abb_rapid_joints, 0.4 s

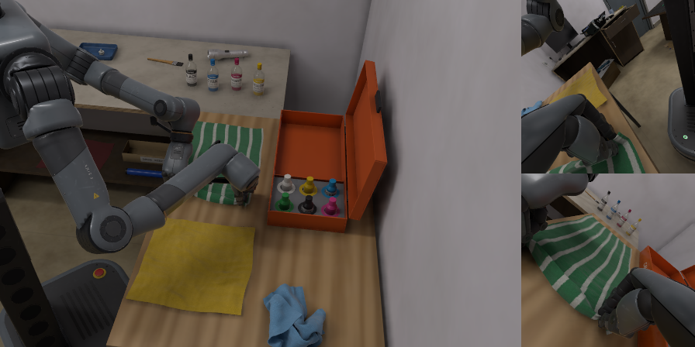R joints -6 43 -8 107 63 -60 -36, 481 -314 21, 0 1 -100, 69 72 1, 0, tips 16 37 124, 24 49 124, 6 47 125, -13 41 59. L joints 40 7 -65 86 71 -75 -63, 350 -169 21, 0 0 -100, 69 73 0, 0, tips 16 -36 124, 24 -51 125, 6 -49 125, -13 -41 58. Torso joints 723. Base. Camera -104 -1124 1027, 46 58 -67, 80 -60 4
T_ROB_R: MoveAbsJ [-5.9,43.0,-7.9,106.7,62.5,-60.2,-36.5], vmax, fine, tool0;
T_ROB_R: g_MoveTo 0.0;
T_ROB_R: Set_thumb [16.2,37.1,124.3];
T_ROB_R: Set_index [23.6,49.1,124.5];
T_ROB_R: Set_middle [5.6,47.5,124.5];
T_ROB_R: Set_ring [-13.4,41.3,58.7];
T_ROB_L: MoveAbsJ [40.1,6.8,-64.7,85.5,71.3,-74.8,-62.7], vmax, fine, tool0;
T_ROB_L: g_MoveTo 0.0;
T_ROB_L: Set_thumb [16.5,-35.7,124.2];
T_ROB_L: Set_index [23.8,-51.0,125.0];
T_ROB_L: Set_middle [5.6,-49.1,125.3];
T_ROB_L: Set_ring [-13.4,-41.2,57.9];
Set_torso [723.2];
Set_base [0.0,0.0,0.0];

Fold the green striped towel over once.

T_ROB_R: MoveAbsJ [-5.4,43.7,-7.3,108.7,62.5,-61.7,-34.4], vmax, fine, tool0;
T_ROB_R: Set_thumb [19.4,60.6,115.0];
T_ROB_R: Set_index [22.8,37.1,119.1];
T_ROB_R: Set_middle [5.6,37.5,119.5];
T_ROB_R: Set_ring [-13.4,42.5,56.3];
T_ROB_L: MoveAbsJ [40.7,8.0,-63.5,88.1,72.0,-76.5,-61.4], vmax, fine, tool0;
T_ROB_L: Set_thumb [19.1,-58.3,115.7];
T_ROB_L: Set_index [22.8,-39.3,120.2];
T_ROB_L: Set_middle [5.6,-38.3,119.1];
T_ROB_L: Set_ring [-13.4,-42.2,56.8];
